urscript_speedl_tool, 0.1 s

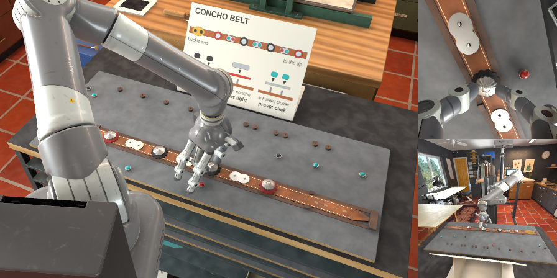R 13 908 769, 0 100 0, -72 0 -69, 24, tips 0 -25 176, 30 107 170, 0 22 177, -30 100 174. Base. Camera 958, 0 73 69, 100 -1 0

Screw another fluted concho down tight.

speedl(in_tool([0.003, 0.000, 0.007, 0.00, 0.00, -2.11]), a=5)
rq_move(205)
set_thumb([0.000, -0.020, 0.000])
set_index([0.000, 0.031, -0.022])
set_middle([0.000, 0.000, 0.000])
set_ring([0.000, 0.050, -0.020])
set_base([0.000, 0.000, 0.00])
